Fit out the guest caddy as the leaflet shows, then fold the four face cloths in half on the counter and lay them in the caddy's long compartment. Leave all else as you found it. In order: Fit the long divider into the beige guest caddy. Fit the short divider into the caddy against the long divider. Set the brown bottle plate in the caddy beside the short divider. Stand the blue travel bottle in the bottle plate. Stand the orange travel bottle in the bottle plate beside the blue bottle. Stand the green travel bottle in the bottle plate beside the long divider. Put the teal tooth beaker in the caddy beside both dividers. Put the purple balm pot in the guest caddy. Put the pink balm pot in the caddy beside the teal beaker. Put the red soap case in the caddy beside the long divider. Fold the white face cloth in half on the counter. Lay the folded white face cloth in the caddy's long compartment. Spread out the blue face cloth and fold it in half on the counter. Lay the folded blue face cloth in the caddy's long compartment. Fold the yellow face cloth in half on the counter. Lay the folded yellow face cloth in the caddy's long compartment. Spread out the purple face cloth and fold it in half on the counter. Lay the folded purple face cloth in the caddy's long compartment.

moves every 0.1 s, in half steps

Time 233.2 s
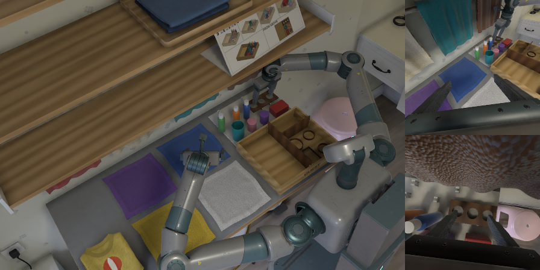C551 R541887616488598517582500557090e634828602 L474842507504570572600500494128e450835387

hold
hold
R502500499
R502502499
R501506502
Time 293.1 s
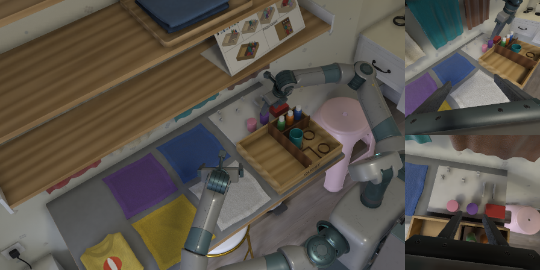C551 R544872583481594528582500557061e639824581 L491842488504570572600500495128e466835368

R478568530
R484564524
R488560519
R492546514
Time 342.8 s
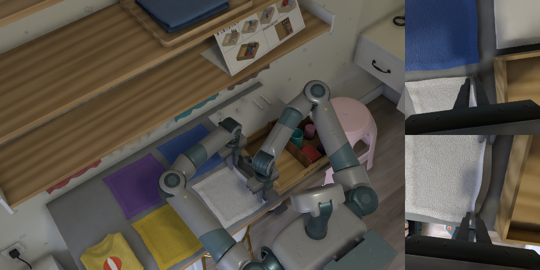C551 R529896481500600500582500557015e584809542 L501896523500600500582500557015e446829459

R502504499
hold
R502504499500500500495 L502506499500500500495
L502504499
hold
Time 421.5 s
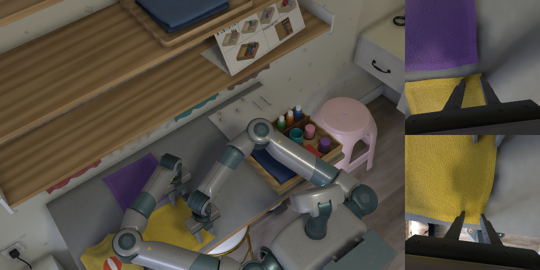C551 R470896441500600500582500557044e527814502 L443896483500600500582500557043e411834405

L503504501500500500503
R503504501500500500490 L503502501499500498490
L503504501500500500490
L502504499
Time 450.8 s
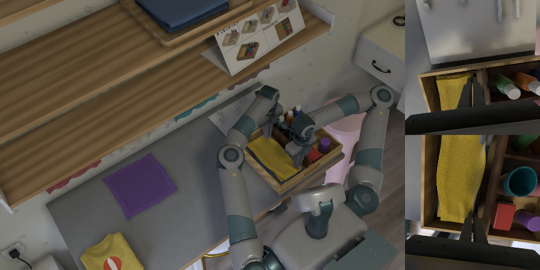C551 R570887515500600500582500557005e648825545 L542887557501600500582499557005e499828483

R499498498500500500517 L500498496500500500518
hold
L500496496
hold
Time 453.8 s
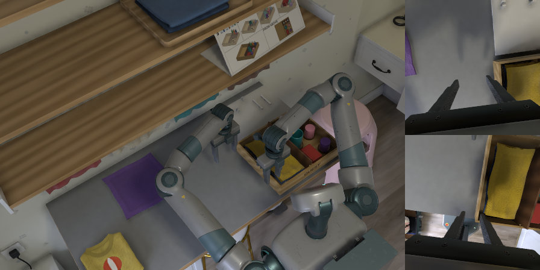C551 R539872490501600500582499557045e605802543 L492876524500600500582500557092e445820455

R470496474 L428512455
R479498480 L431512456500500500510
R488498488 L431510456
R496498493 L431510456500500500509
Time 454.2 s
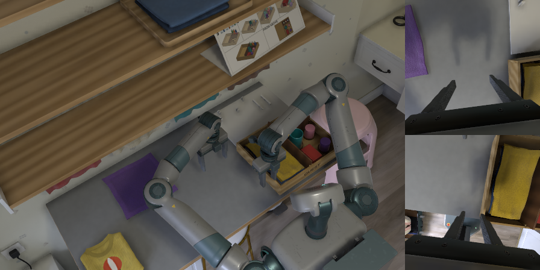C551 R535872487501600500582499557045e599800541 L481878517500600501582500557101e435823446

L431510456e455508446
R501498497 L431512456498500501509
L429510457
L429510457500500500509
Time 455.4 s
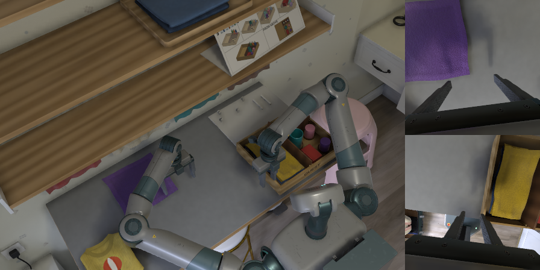C551 R535872487500600500582499557045e599800541 L442885496500600501582499557128e415831417

L429512464
L427512465
L429512464
L427514465
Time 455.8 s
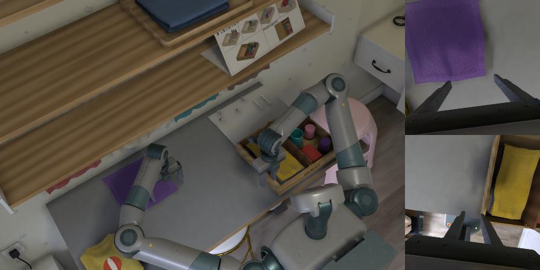C551 R535872487500600500582499557045e599800541 L429888490500600501582499557128e412833408

L427514465
L430516466
L438518468
L448522473
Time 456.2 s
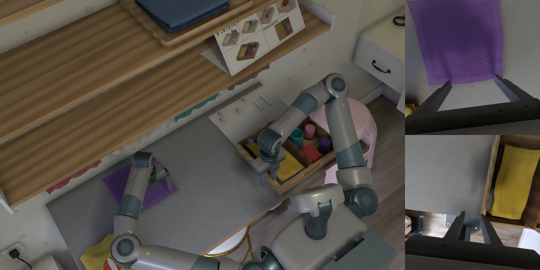C551 R535872487501600500582499557045e599800541 L417891484501600501582499557128e410836401

L465522481
L478520488
L489514493
hold
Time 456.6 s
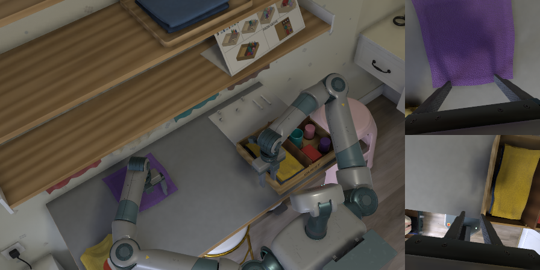C551 R535872487501600500582499557045e599800541 L413895482500600501582499557128e409838398

hold
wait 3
L504496500
R506500501 L507496503
hold
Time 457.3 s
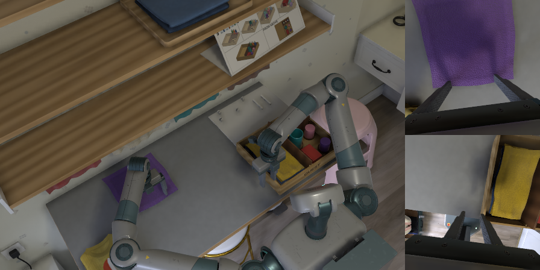C551 R535872487501600500582499557045e599800541 L413895483500600501582499557128e409838398

hold
R504498500
R503498498
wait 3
L502500499
L502502499
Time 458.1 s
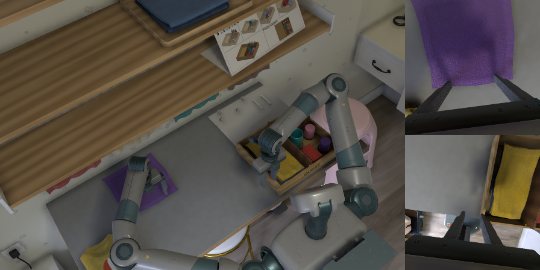C551 R535872487501600500582499557045e599801542 L413895483500600501582499557128e409838398

L502504499
L502504499
L503504501
hold
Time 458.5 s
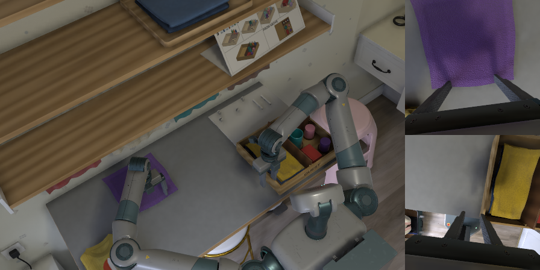C551 R535872487501600500582499557045e599800542 L413896483500600501582500557128e409838398

L503502501
L505502497
L510502489
L518502480
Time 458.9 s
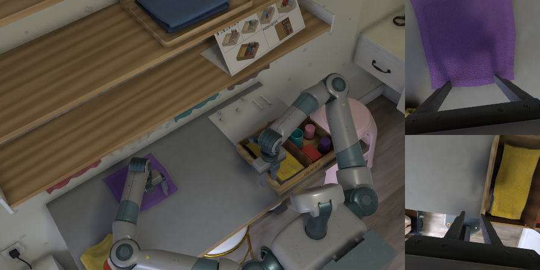C551 R535872487501600500582499557045e599801542 L413896482500600501582500557128e409839398

L527502467
L535500457
L541500449
L544502445
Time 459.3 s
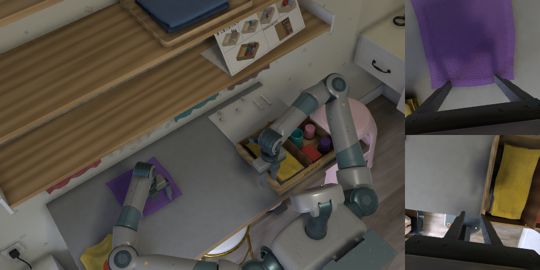C551 R536872487501600500582499557045e599801542 L419896476499600501582500557128e408839392

L544502442
L546502441
L546502441
L548502440
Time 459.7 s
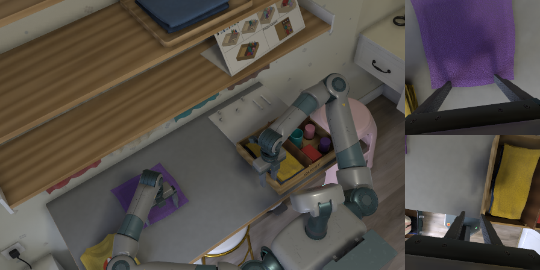C551 R536872487501600500582499557045e599801542 L426896466499600502582500557128e407840384

L548502440
L548502440
L546502441
L546502441
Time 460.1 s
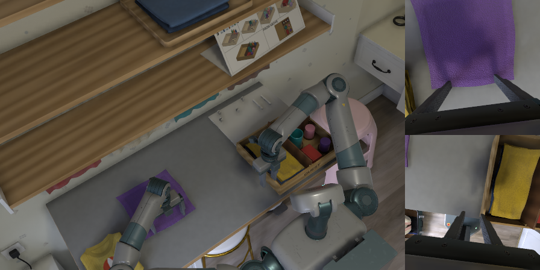C551 R535872487501600500582499557045e599801542 L433896457499600502582500557128e407840377

L546502441
L548502440
L548502440
L548502440
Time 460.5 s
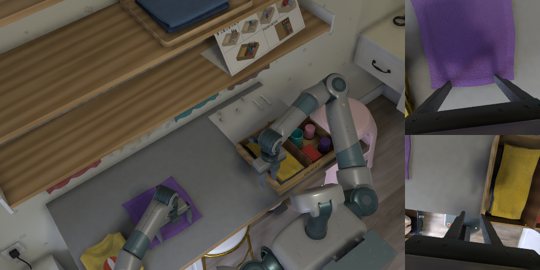C551 R535872487501600500582499557045e599801542 L441896448499600502582500557128e407841371

L548502440
L548502440
L548502440
L545502444
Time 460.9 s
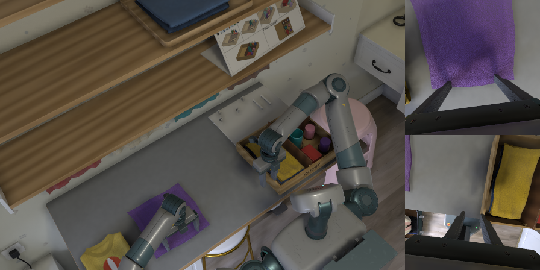C551 R535872487501600500582499557045e599801542 L448896438499600502582500557128e408841365

L541502449
L537502456
L527502464
L520502476
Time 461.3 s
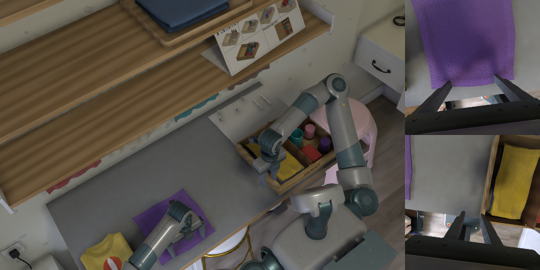C551 R535872487501600500582499557045e599801542 L453896432499600502582500557128e408841360

hold
hold
L506502494
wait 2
R497498495 L503494498
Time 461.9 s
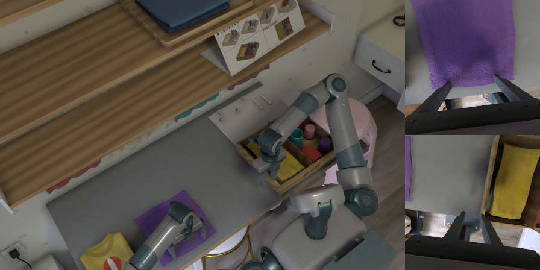C551 R535872487501600500582499557045e599801542 L454896431499600501582500557128e408841360

R488500488 L502484499496500498497
R477502481 L499474506
R466504476 L496466517496498498490
R459504471e447492486 L492468533497498499492
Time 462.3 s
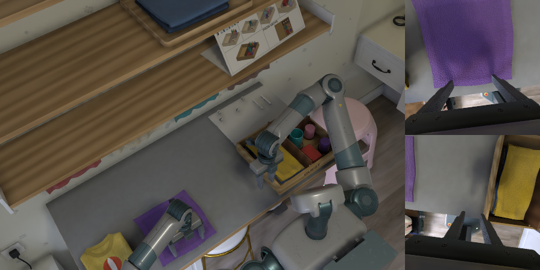C551 R533872485501600500582499557045e594800541 L454893431501600500582500557115e408840362

R454504467499500503500e442490482 L486472546498498501492
R450504465e438492479 L483476557500500500500
R448506461e435494479 L482480563500500500488
R448506461 L480482564
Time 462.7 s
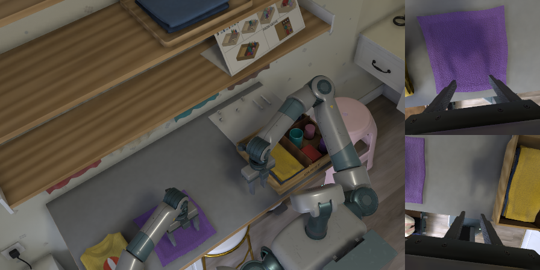C551 R523873479500600500582500557045e584798537 L450888441501600499582500557097e407838370

R448506461 L479482565501500502491
R448508461 L481484565
R449510463 L484488566501500502492e501488556
R449514463 L488494568
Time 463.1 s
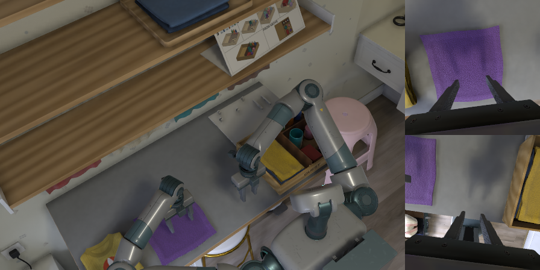C551 R514875472500600500582500557045e572798532 L447886452501600498582500557080e407836380

R449516466 L491498569500500500492
R450518465e441508473 L494502570
R450518465e443506469 L494506570503500501492
R450516465 L495508569
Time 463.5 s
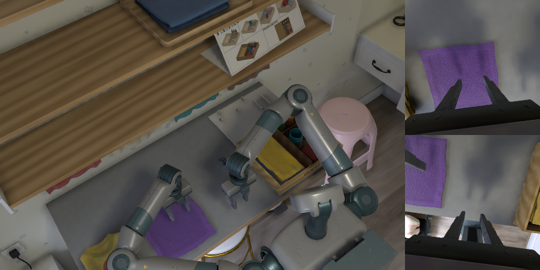C551 R505878466500600500582500557045e562799527 L445887464501600498582500557064e408836390

R449516463 L495508569501500502491
R447516464 L496506570
R449518466 L496506570501500502492
R449518466 L495508569
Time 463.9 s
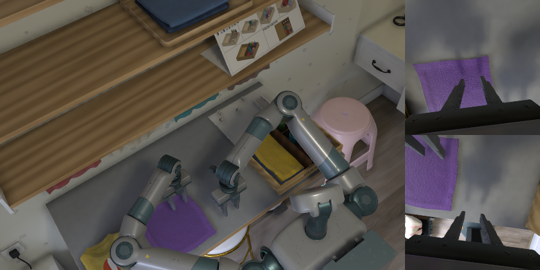C551 R495881460500600500582500557045e552801521 L444888476501600498582500557047e410836401

R450518465 L496512566
R450516465 L499518555
R450516465e452514464 L501522544
R450516465e453514461 L502524529
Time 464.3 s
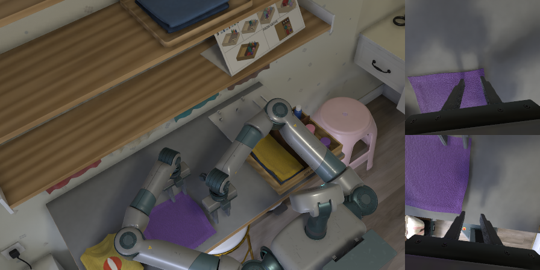C551 R486884454500600500582500557045e543804515 L443891486501600498582500557047e412838409

R450518465e454516460 L504522518
R450520465e455520462 L504514510
R452524468
R460526473
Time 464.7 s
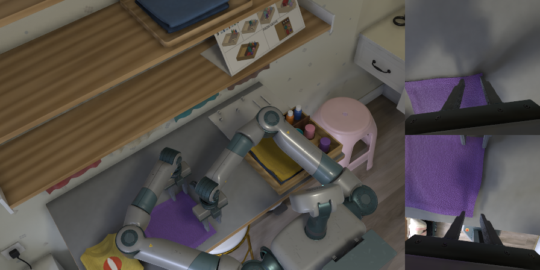C551 R477888448500600500582500557045e535806508 L443894489501600499582500557047e412839411

R470530478
R479528485
R487522490
R494512494
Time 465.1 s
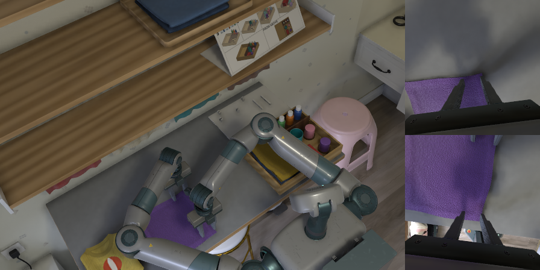C551 R472893445500600500582500557045e531810505 L443894489501600499582500557047e412839411

hold
hold
L502498499
hold
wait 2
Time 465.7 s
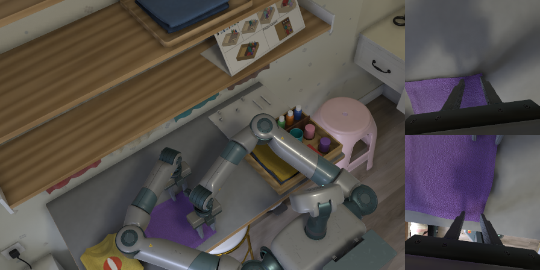C551 R472894445500600500582500557045e531810505 L443894489501600499582500557047e412839411

hold
R503500501 L502500499
R503504501 L502502499
R502506499 L502504499
R502506499 L502506499
R502506499 L503506498
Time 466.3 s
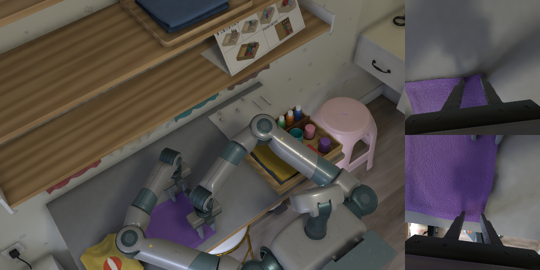C551 R472895445500600500582500557045e530811505 L442895489501600499582500557047e412840411

R503506501 L503506498
R503506501 L503506498500500500497
R502504499
R502506499
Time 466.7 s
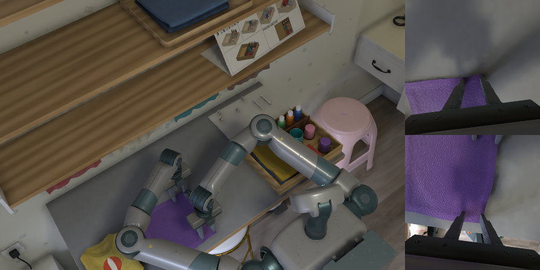C551 R472896445500600500582500557045e530811505 L443896488500600499582500557045e412840411

R503506501500500500490 L502504499500500500490
hold
R503504501 L503504501499500498497
R502504499500500500497
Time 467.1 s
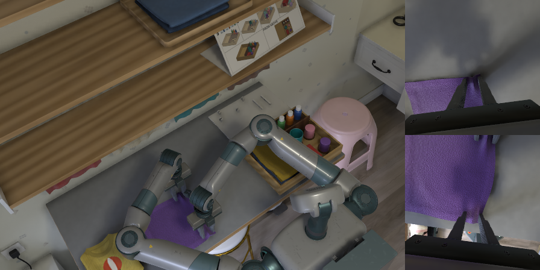C551 R472896445499600500582500557035e530812505 L443896488501600499582500557033e412840411

R502504499500500500490 L503504501500500500490
R502504499500500500490 L503504501500500500500
hold
R503504501500498500497
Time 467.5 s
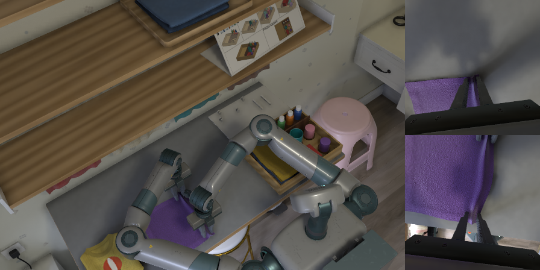C551 R472896445500600500582500557024e530812505 L443896488501600499582500557024e412840411

R503502501500498500490 L502504499500500500490
R503504501500500500490 L502504499500500500490
L502504499500500500496
R503504501500500500497
